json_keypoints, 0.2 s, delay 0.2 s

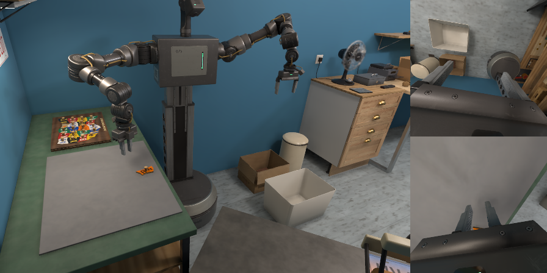R 467 -413 66, 0 0 -100, -60 80 0, 30. L 360 522 257, 0 0 -100, 0 -100 0, 110. Base. Camera 1589 -471 718, -82 33 -46, 35 93 4
{"right": {"points": [467.1, -413.4, 186.5, 481.4, -433.1, 66.4, 451.7, -393.4, 66.5]}, "left": {"points": [360.4, 521.9, 376.6, 360.4, 457.0, 256.6, 360.4, 587.0, 256.6]}, "base": [0.0, 0.0, 0.000]}

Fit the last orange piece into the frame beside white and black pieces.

{"right": {"points": [553.0, -357.1, 182.1, 567.9, -376.9, 62.1, 538.2, -337.2, 62.1]}, "left": {"points": [360.3, 522.3, 376.6, 360.3, 457.3, 256.6, 360.3, 587.3, 256.6]}}
